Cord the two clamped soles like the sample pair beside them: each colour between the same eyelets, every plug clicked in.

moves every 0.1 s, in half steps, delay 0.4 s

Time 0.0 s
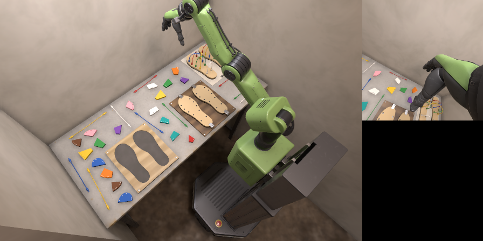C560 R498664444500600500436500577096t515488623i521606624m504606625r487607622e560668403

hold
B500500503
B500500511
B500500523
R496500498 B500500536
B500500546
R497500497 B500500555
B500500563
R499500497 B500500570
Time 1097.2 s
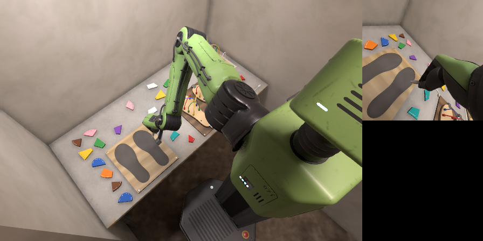C560 R478735370507599510421499561000t514540625i517551626m506544567r490542560e518640402

R575516510516526479500
R575520519516526479500
R572526535519526478500
R571530546521524479500
R570528548520522481500
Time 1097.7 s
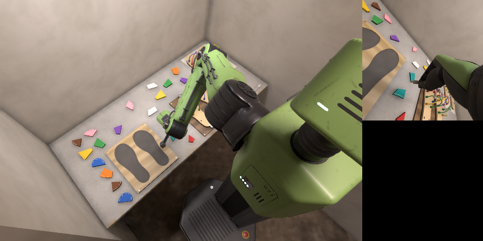C560 R496738377526594524438497579000t514541625i517551626m506544567r490542560e537655397

R562522542516520483500
R552514531515516487500
R535508519510510489500
R521504512505506494500
R509502504503502497500
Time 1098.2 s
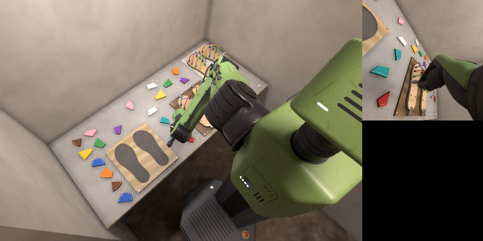C560 R516745388548582532456492589000t514541625i517551626m506544567r490542560e547662392

R504500502
R500500500500500500500
hold
R499500502
R504508511504504495500
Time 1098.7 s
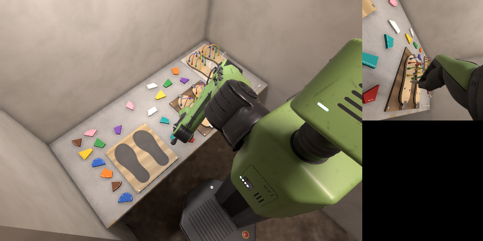C560 R522746391554578533460489591000t514541625i517551626m506544567r490542560e549664390

R510516522511510490500
R516524532516514485500
R523528535518518480500
R530528531519520478500
R532524526517520477500t502508498i501492497
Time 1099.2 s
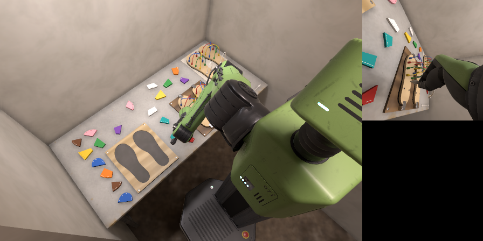C560 R523748394557574534463487592000t514541625i517551626m506544567r490542560e549666389

R533522520515520476500t502507498
R532524512515522478500
R522528506509518485500
R510532502503512493500
R502528501500506500500
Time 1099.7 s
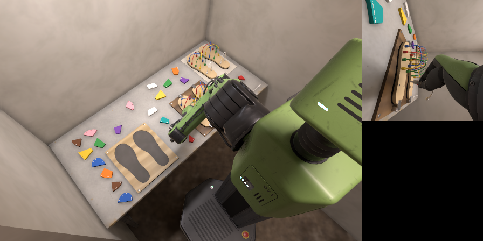C560 R531754401577555532476478595000t513541625i516552626m506544567r490542560e545676380

R499518502499504502500
R500510500
R500506500
hold
R500500500500500500500
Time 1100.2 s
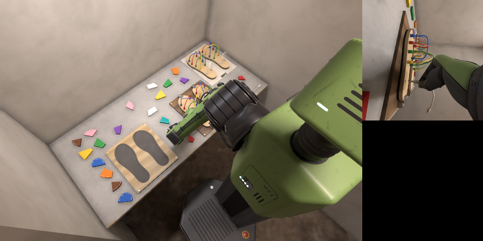C560 R534761402584548526484476596000t513541624i516552626m506544567r490542560e541683372

hold
hold
hold
hold
R500504500498500499500
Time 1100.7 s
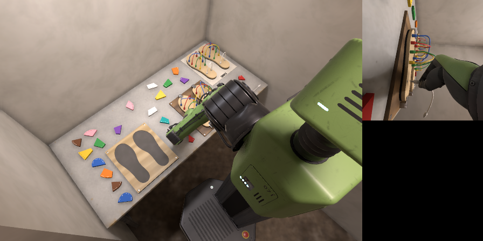C560 R534762402584549525485476596000t513541624i516552626m506544567r490542560e540683372

R500508500496500498500
R501508498
R501508498498500499500
R500508500
R500506500
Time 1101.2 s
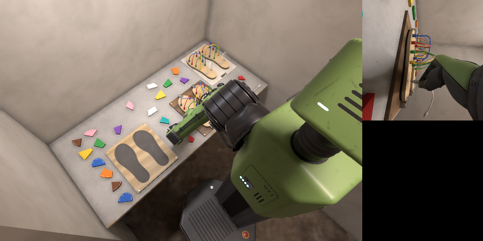C560 R534763402584548525485477596000t513541624i516552626m506544567r490542560e540684372

R500504500500500500500
R500504500
R500504500
R500502500500500500500
Rt502507498
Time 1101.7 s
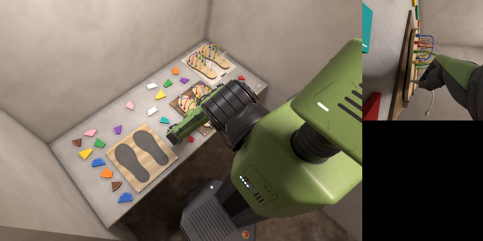C560 R535764402584548524485478597000t513542624i516552626m506544567r490542560e539684371

Rt502508498i502489497r500500499
Rt502509497i502488496m500500498
Rt502510497m500500497r500501498
Rt502512496i502487495r500501498
Rm500501498r500501498
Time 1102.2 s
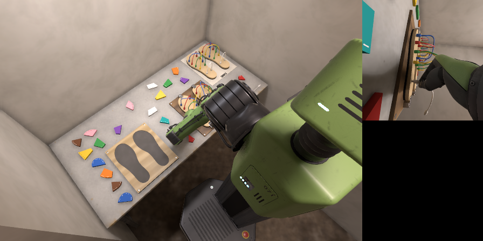C560 R535765402584548524485479597000t513542625i516552626m506544567r490542560e539684370

Rm500501498r500501498
Rt503512496i503486495
hold
hold
hold
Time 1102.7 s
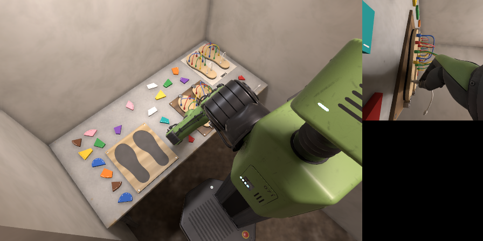C560 R535765402584548524485479597000t513542625i516552626m506545564r490543557e539684370

hold
hold
hold
R501502498496494514500
R503500499491486524500
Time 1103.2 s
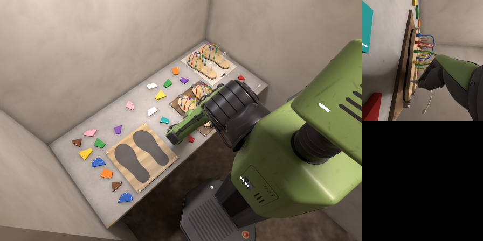C560 R535764402584548524485478596000t515541625i519551626m506545563r490543556e539684370

R504498500489486528500i500486494
R504498500488488530500
R503498499490490531500
R503496499488492530500t502510497i501488496
R504496500488494532500t502507498i501490497m500499501
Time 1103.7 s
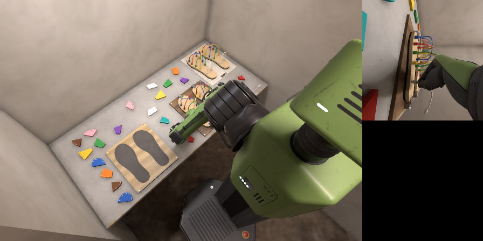C560 R535764402575560527481480596000t515541625i519551626m506545563r490543556e546680376

R504496500488496532500t502506498i501491497m500499502r500499502
R504496500488498532500m500499503
R504496500488502532500r500499503
R504496500488506530500m500500502r500499502
R504496500488508530500t502508498i501491497
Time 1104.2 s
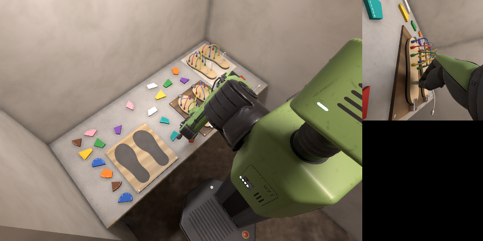C560 R535764403553581524479485597000t513541625i517552626m506544564r490543556e555669385

R504498500488512530500t503510497i502490496
R506498501489514528500m500500499r500500499
R504498500492518527500i502489496
R502498501493518525500t502508497
R500498500495512515500m500500501
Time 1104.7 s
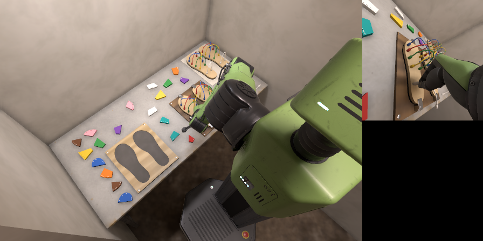C560 R536764403529595513489490599000t513541625i516552626m506544566r490542559e559659391

R500500500r500500501
hold
hold
R496504498
R495506497
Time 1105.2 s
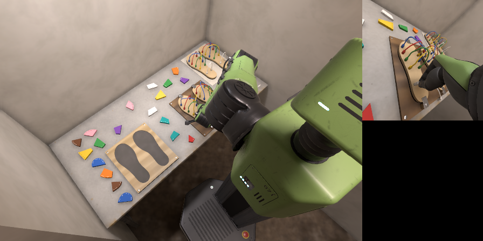C560 R536764403514599505501495600000t514542624i516553626m506544566r490542558e561654393

hold
R496504498500500500500
hold
hold
R494506499
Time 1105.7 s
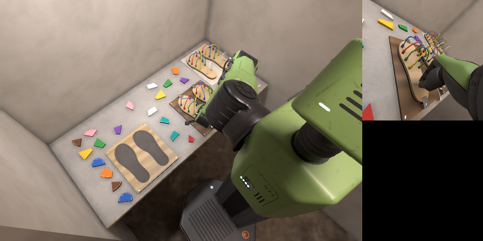C560 R536764402514599505502495600000t514542624i516554626m506544567r490542559e561655393

R494508499
R494508499
hold
hold
R497502501
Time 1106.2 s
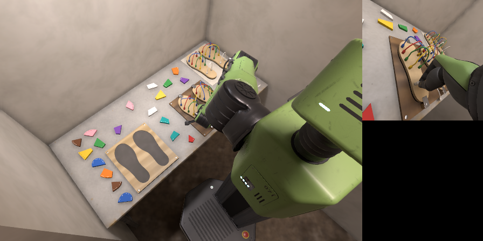C560 R536765402514599505502494600000t514542624i516554626m506544567r490542559e561655392

R499498502
Rt502505498i502492497m500500502r500500502
Rt501497500i500500499m500499505r500499504
R498498499t501492500i499506499m500500506r500499506
Rt501491500i499506499m500500506r500499505
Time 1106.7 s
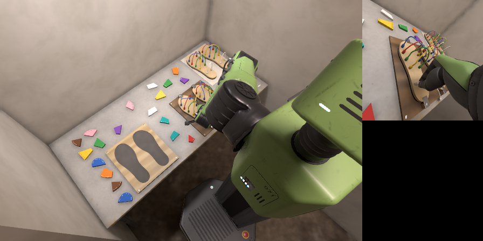C560 R536765402514599505502495600000t514542624i516554626m506544567r490542559e561655393

Rt501493500i499507499m500500502
Rt500497500i499503500m500500502
hold
Rt500501500i500500501
R499500502
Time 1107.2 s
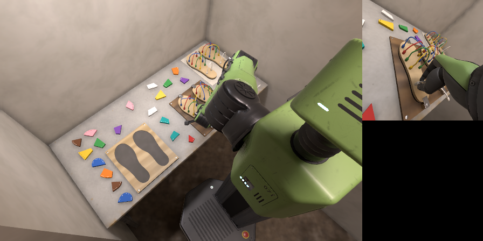C560 R535764402514599505502495600003t515533624i516560625m506544574r490540566e561655393

R497500503500498500500t500504500i500497500
Rt500504500i501494500
Rt500504500
R500500500t500504500i501494500
Rt500504500i501494499
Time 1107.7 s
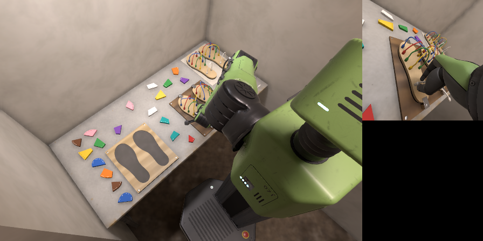C560 R535764403514599505501495600003t515534624i516560626m506544575r490540566e560655393

Rt500504500i500494499
Rt500501499i500497499
Rt500506498i501492498m500500498r500500499
Rt501509497i502490497m500500497r500500497
hold
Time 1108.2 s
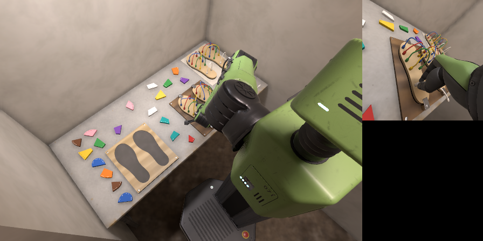C560 R535764403514599505501495600000t515538625i516554626m506544575r490540566e560655393

Rt500508498i501493498m500500497r500500497
Rt500510497i501492497m500500497r500500497
Rm500500497
Rm500500497r500500497
Rt501512497i502491497m500500497r500501498
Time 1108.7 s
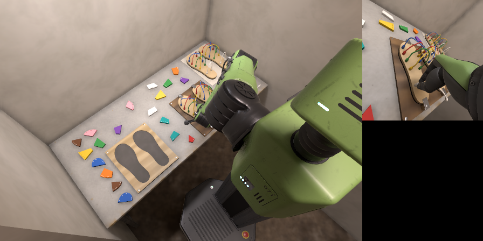C560 R535764403514599505501495600000t515537625i517551626m506544572r490540563e560654393

hold
hold
Rt500512497i501491497
hold
hold
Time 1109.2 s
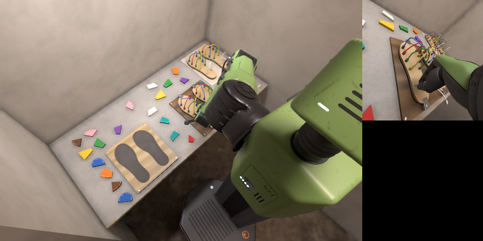C560 R535764403514599505501495600000t516537625i517551625m506544567r490541559e560654393

R499506502
R499508502
R498506499
hold
hold
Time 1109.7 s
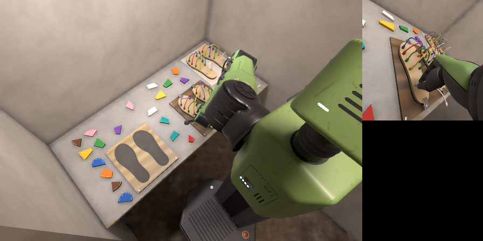C560 R535764403514599505501495600000t515538625i517552626m506544566r490541559e560655393

hold
hold
hold
hold
R497508501
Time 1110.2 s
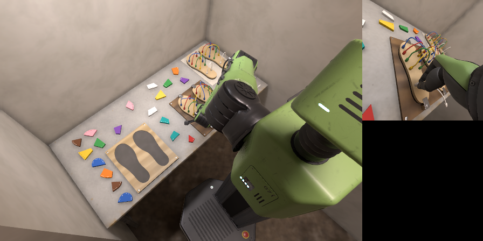C560 R535764403514599505501495600000t515538625i517552626m506544566r490541559e560655393

R497510501500502500500
R497510501
hold
hold
hold
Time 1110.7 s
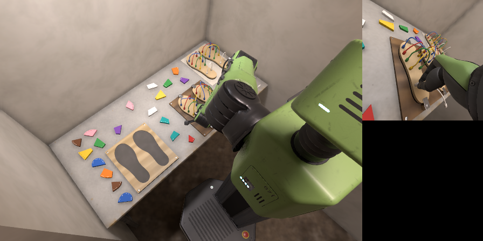C560 R535765403514599506501494600000t515538625i517552626m506544566r490541559e560655393

hold
hold
hold
R499508502
R499510502
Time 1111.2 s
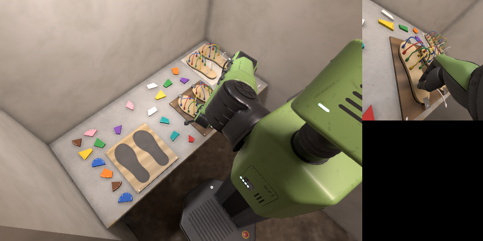C560 R535765403514599506502494600000t515538625i517552626m506544566r490541559e560656392

R499510502
hold
hold
hold
R497508501
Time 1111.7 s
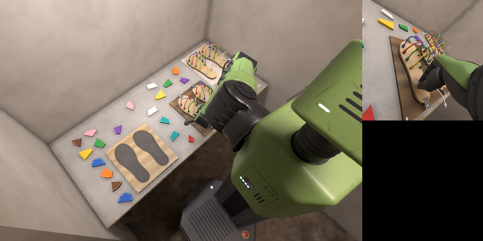C560 R535766403514599505502494600000t515538625i517552626m506544566r490541559e561656392

hold
R497502501
R497494501500500500500
Rt500507498i500494498m500500502r500500502
Rt500499499i499503500m500500505r500499505
